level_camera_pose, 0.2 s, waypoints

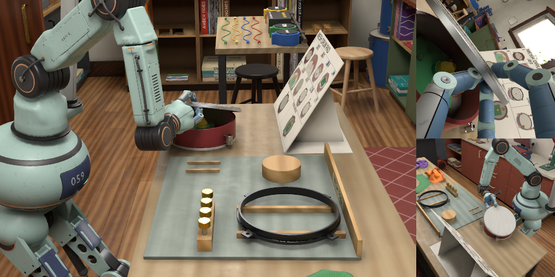R -57 556 1610, 37 0 93, 80 -51 -32, 1, tips 0 -4 146, 12 9 145, -5 4 146. Base. Camera 1538, -1 38 93, 100 3 0
R486639652537500593580449468001t500500500i500500500m500500500 B500500500

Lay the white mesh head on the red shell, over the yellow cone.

R485643652537500593580449468000t500513492i489492492m515490489
